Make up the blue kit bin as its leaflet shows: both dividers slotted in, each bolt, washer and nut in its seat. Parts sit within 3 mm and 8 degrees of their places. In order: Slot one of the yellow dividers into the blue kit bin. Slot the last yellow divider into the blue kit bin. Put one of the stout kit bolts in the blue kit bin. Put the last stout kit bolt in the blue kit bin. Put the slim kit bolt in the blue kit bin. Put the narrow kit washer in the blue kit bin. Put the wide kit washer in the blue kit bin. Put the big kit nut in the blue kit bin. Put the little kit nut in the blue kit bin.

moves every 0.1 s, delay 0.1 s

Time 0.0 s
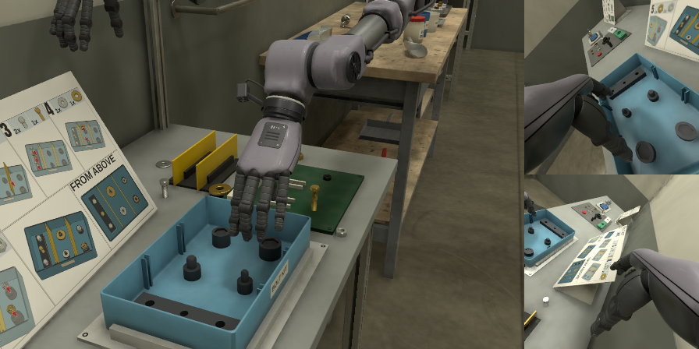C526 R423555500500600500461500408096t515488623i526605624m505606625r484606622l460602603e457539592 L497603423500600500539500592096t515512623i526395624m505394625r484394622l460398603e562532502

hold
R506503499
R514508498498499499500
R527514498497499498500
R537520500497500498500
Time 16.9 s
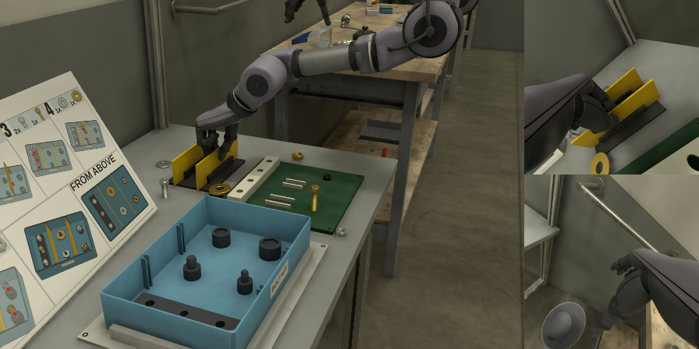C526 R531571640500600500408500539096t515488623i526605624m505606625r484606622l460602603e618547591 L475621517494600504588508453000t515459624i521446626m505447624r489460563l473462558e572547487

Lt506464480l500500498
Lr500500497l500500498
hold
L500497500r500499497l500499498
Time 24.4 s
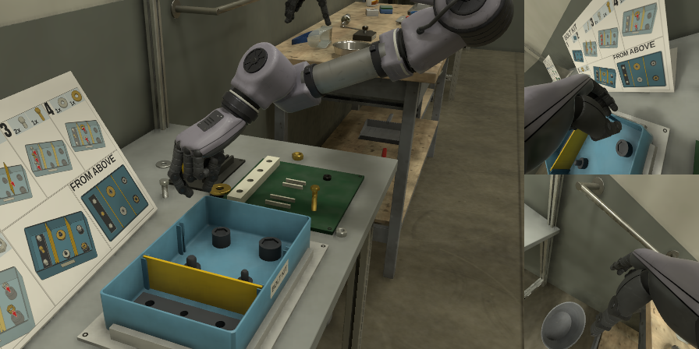C526 R531571640500600500408500539096t515488623i526605624m505606625r484606622l460602603e618547591 L471606453492600496591509540020t515470624i522436625m505436625r489460566l473462559e572533444

L492500563501524500500
L492500563500524500500
L492500564500524499500
L492500564501524499500
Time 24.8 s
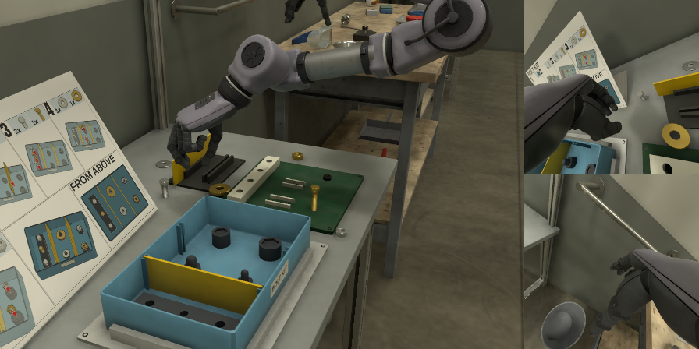C526 R531571640500600500408500539096t515488623i526605624m505606625r484606622l460602603e618547591 L467606480491600499599509507020t515470624i522436625m505436625r489460566l473462559e573541460

L492500563501524500500
L492501563500524500500
L492501561500524499500
L493502554501521499500
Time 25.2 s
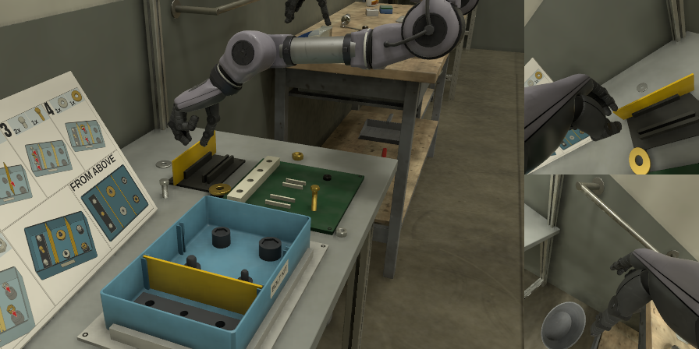C526 R531571640500600500408500539096t515488623i526605624m505606625r484606622l460602603e618547591 L464606506492600502596509473020t515470624i522436625m505436625r489460566l473462559e570546477

L494503543501517500500
L497507529500511499500
L498507515500505499500
L500505505
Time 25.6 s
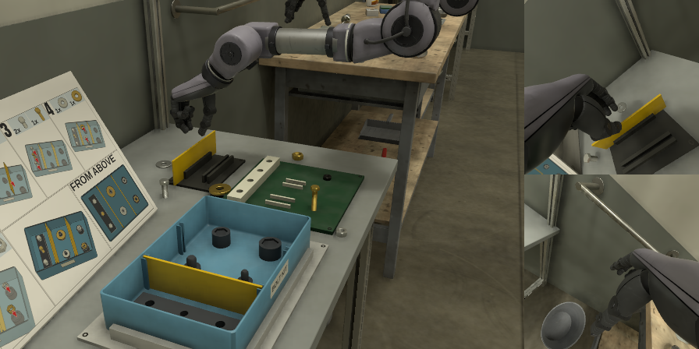C526 R531571640500600500408500539096t515488623i526605624m505606625r484606622l460602603e618547591 L462608522493600504588508454020t515470624i522436625m505436625r489460566l473462559e564548490

L501503501
hold
hold
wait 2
L500505500
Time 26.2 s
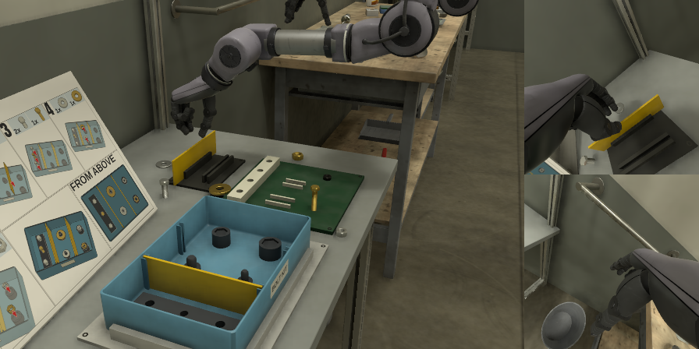C526 R531571640500600500408500539096t515488623i526605624m505606625r484606622l460602603e618547591 L462609523493600504588508453020t515470624i522436625m505436625r489460566l473462559e563548491

L499510499
L499515499
L499518499500501501500
L500519500
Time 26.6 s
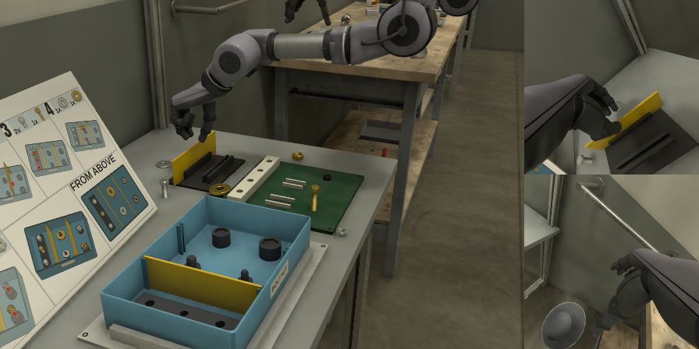C526 R531571640500600500408500539096t515488623i526605624m505606625r484606622l460602603e618547591 L462613523493600504588508453020t515470624i522436625m505436625r489460566l473462559e562548491

L500518500
L500514500
L501509500
L501505500
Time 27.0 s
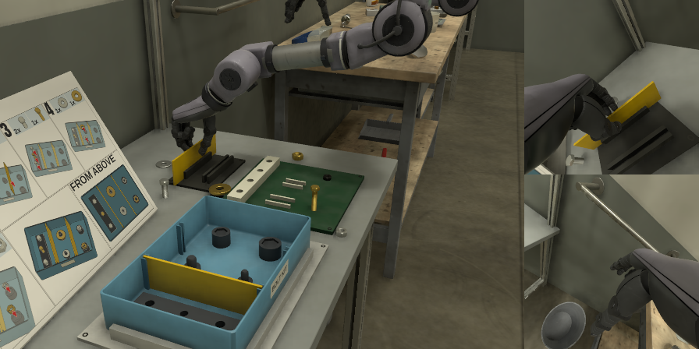C526 R531571640500600500408500539096t515488623i526605624m505606625r484606622l460602603e618547591 L461620523493600504587508452020t515470624i522436625m505436625r489460566l473462559e560548492

hold
hold
Lt500498500i500502500m500501500
Lt500495500i500505500m500505500
hold
